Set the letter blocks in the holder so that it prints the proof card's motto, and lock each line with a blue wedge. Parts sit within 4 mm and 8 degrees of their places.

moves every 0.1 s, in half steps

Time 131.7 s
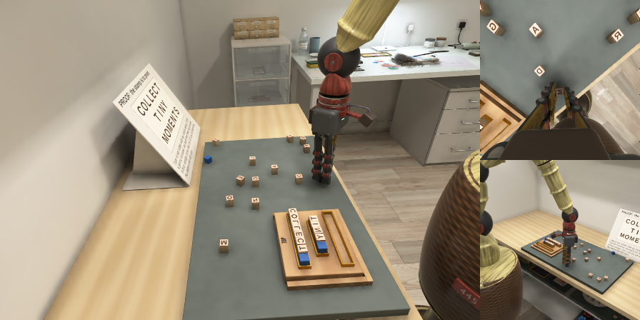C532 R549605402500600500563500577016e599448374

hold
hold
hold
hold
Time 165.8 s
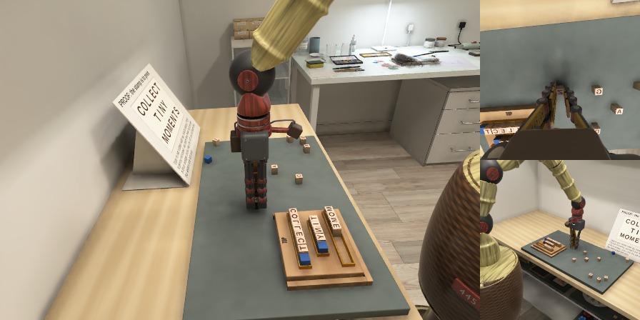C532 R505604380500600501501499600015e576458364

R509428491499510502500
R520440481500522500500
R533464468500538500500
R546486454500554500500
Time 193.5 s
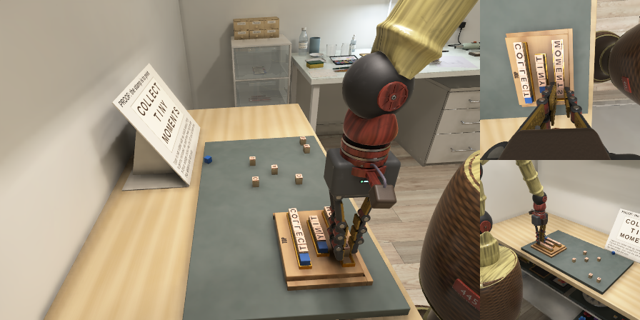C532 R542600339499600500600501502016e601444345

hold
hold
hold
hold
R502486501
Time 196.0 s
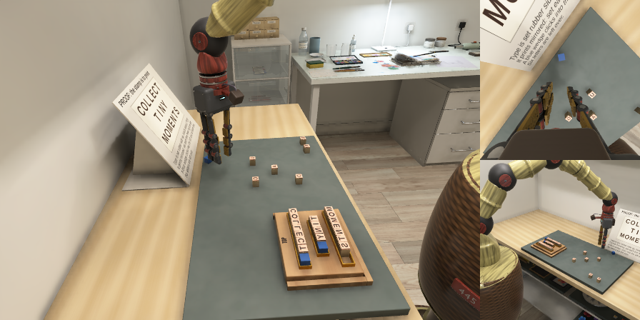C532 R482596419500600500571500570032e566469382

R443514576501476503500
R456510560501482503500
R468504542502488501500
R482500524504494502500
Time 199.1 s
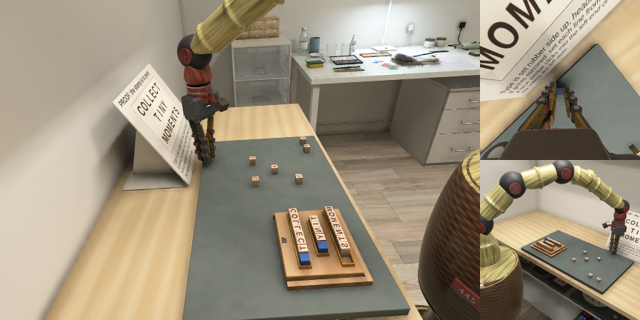C532 R473605431500600501564500577015e557485391

hold
hold
hold
hold
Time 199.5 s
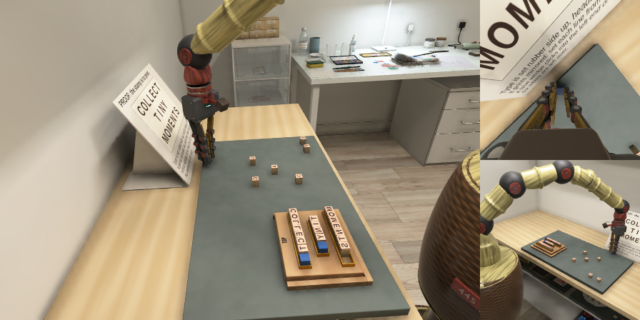C532 R473605431500600501564500577015e557485391

hold
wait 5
R503470499
R504448497
R512448486499504502500
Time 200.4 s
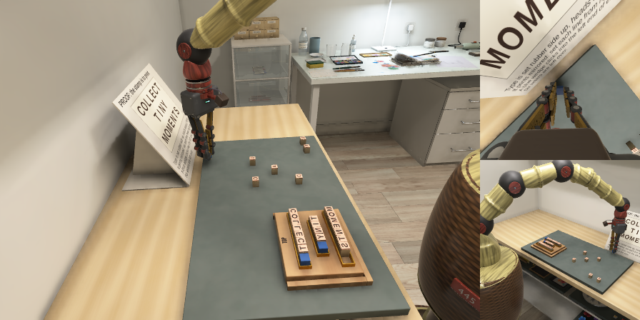C532 R473600431499600501564500577015e558482390

R523472471500508500500
R536484451500512500500
R546484432500516500500
R560480412498522499500
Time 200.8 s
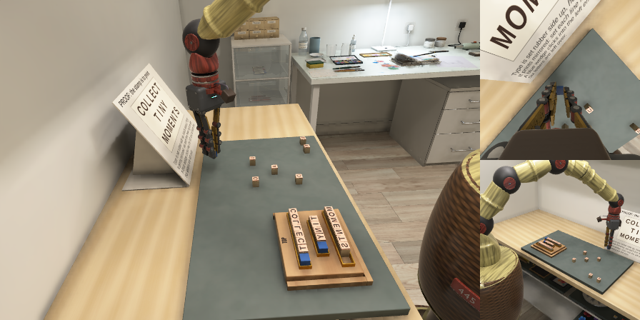C532 R479596422499600501570500571015e564473384

R571476400498524499500
R574474394498526499500
R576476394498526499500
R575480393498526499500
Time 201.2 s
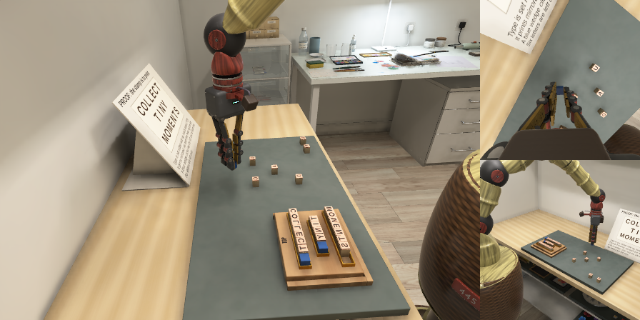C532 R494592400498600501582501557015e575459373

R575484393498526499500
R574488394499526497500
R574490394499526497500
R574492394498528499500
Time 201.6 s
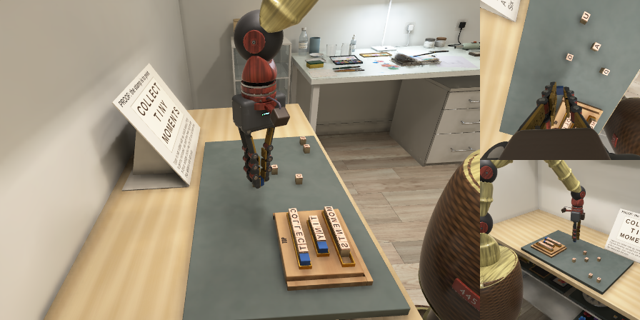C532 R509590378498600501591501541015e586450361

R575496393496528498500
R575498393498526495500
R575500393501526489500
R573504392501526485500
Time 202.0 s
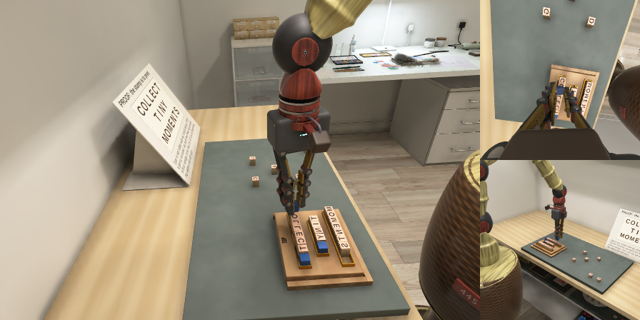C532 R524590356501600502597498523015e595445351

R572506393500526484500
R565504406500524484500
R557502422499520486500
R541502442499514486500
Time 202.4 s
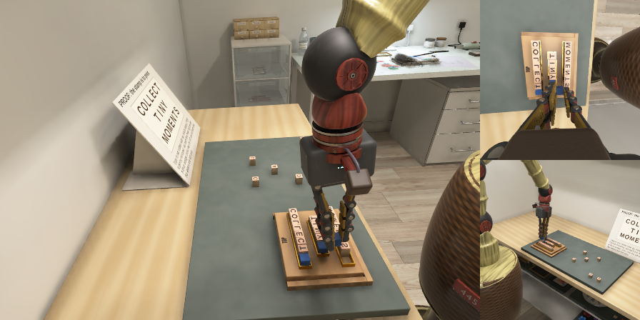C532 R538591336512599502599488506015e598444344

R528502461499510486500
R513502480
hold
hold
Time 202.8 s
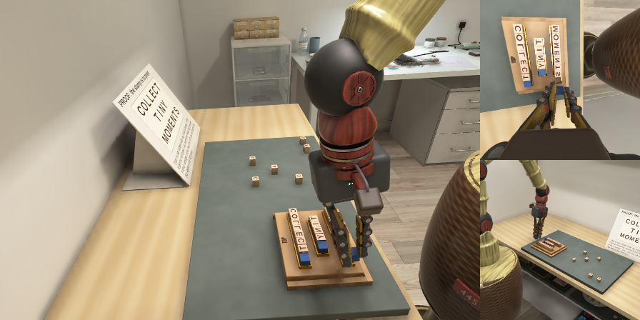C532 R541592331518598501598482502015e596445341

hold
R502496501
hold
R499498502
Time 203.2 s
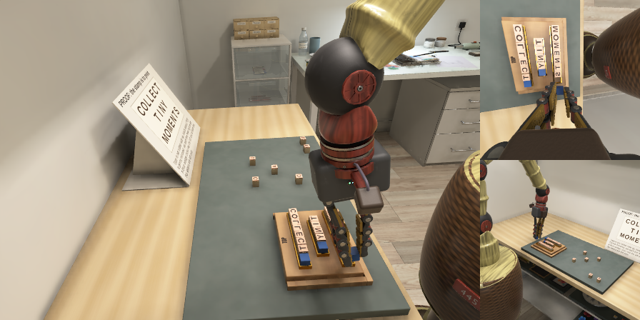C532 R541592331518598501598482502015e596445341

hold
hold
hold
R502510513
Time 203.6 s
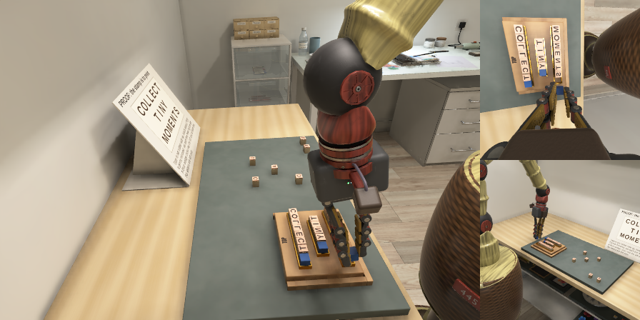C532 R541592331518598501598482502015e596445341

R499520522
R499522522
R500514516
R502510508500500500500
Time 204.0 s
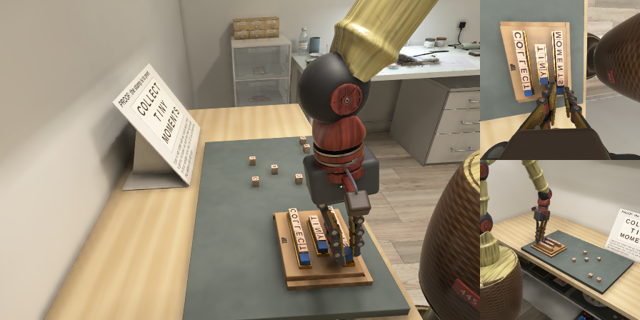C532 R541597335519598500598481502015e593447343

R504508505499500502500
R505506503500500509500
R508504502500500521500
R507502499499500527500
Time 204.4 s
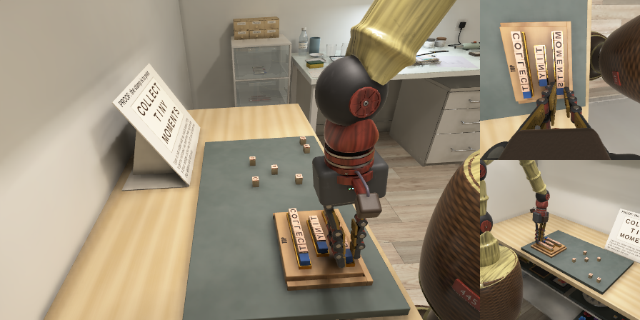C532 R542599335509600500600491502015e596446343

R507502499500500525500
R504510500500500516500
R502516501
R502520501
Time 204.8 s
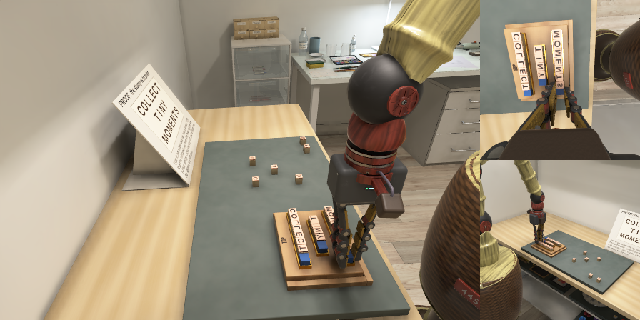C532 R542599335499600500600501502014e601444343

R502526501
R502526501
hold
hold
R502512501
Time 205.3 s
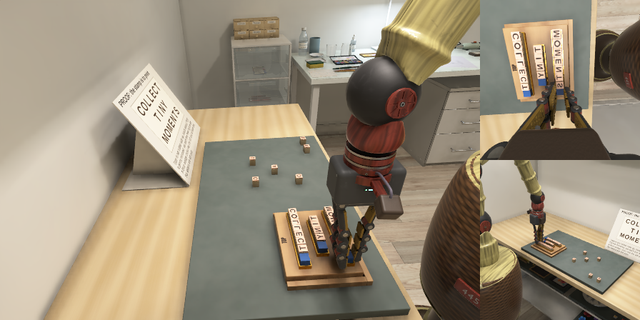C532 R542600335499600500600501502014e600445343

R502504501
R502498501
R502494501
hold
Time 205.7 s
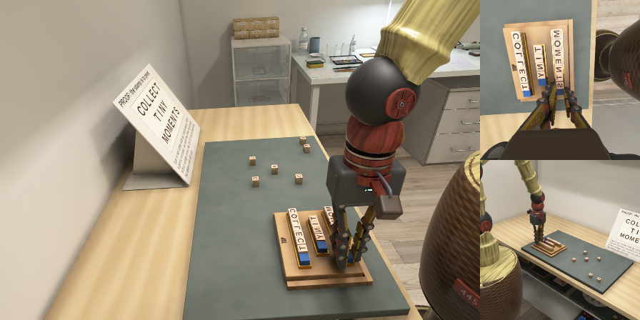C532 R542600335499600500600501502015e601445343

hold
hold
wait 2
R502496501500500500510
R502498501499500502508
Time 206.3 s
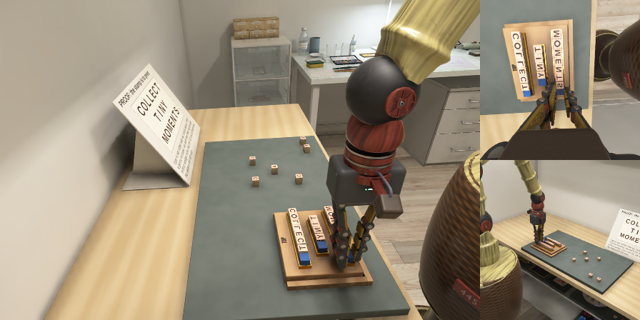C532 R542600335499600500600501502015e601444343

hold
R500494500
R500478500
R501460503500502500540
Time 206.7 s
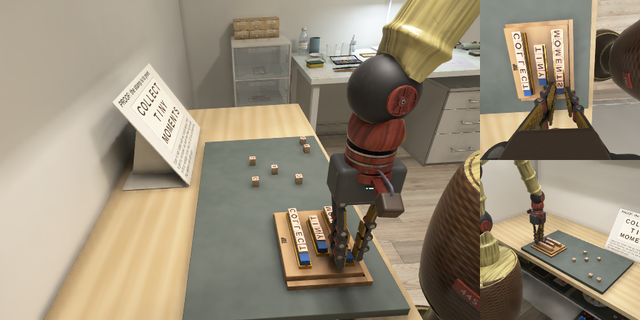C532 R542598335499600500600501502023e603444344

R500458509500500500540
R496466516500500500540
R487462525500500500540
R479450534500500500540
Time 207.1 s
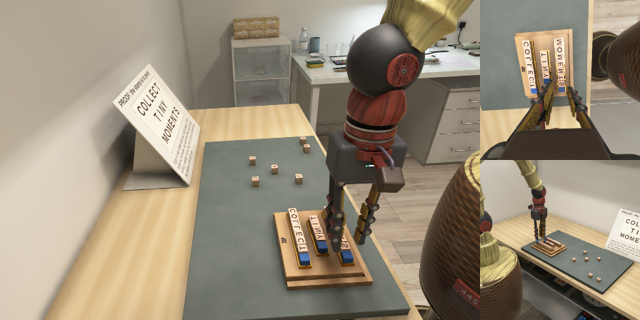C532 R541590338498600500600502502034e608440345

R476436544501500498540
R472428551501500498540
R474430547500500500540
R478440540500500500540
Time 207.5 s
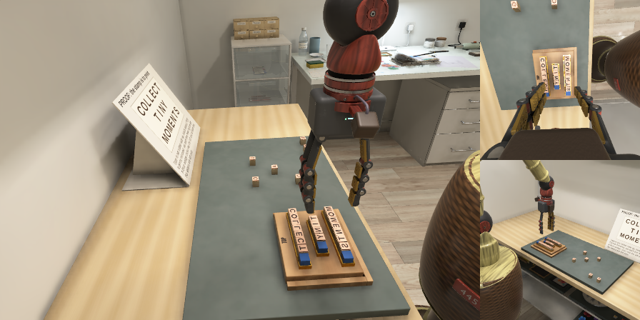C532 R535577347499600499600501502069e613437349

R484456530
R491472520
R497484510
hold
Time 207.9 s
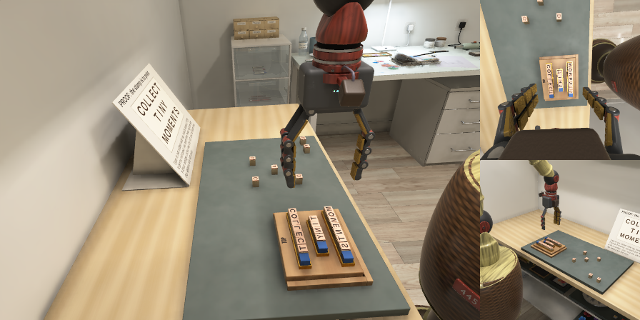C532 R532570352499600500600501502100e615436350

hold
hold
hold
hold
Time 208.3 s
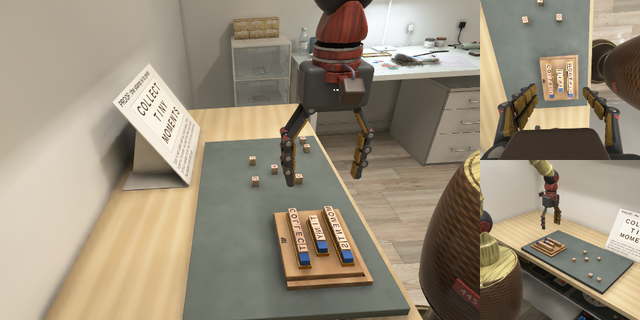C532 R533570352499600500600501502100e615436350

hold
hold
hold
hold
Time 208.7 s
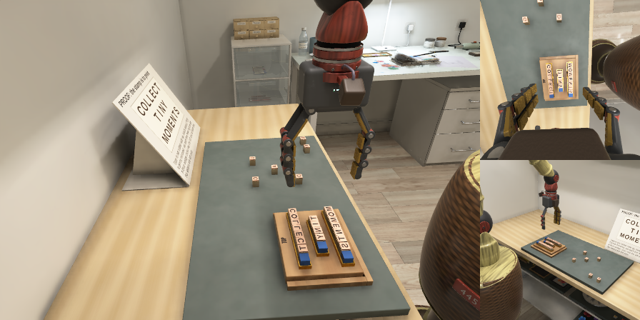C532 R533570352499600500600501502100e615436350

done
